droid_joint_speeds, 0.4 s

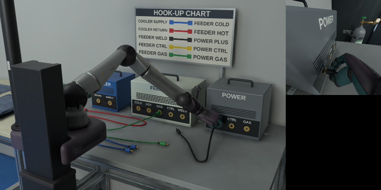R joints 6 72 -37 73 -20 1 120, 682 -374 880, 60 -4 -80, -5 -100 0, 11, tips 14 35 123, 24 60 125, 6 62 125, -10 41 57, -22 41 53. Torso joints 735. Base. Camera -830 -843 1547, 82 48 -31, 50 -86 -2

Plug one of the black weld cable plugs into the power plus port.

[-0.06, 0.08, -0.05, -0.18, 0.10, 0.30, 0.11, 1.00, 0.000, 0.000, 0.000, 0.000, 0.000, 0.000, 0.000, 0.000, 0.000, 0.000, 0.002, -0.002, -0.001, 0.003, -0.006, 0.000, 0.000, 0.000, 0.000]
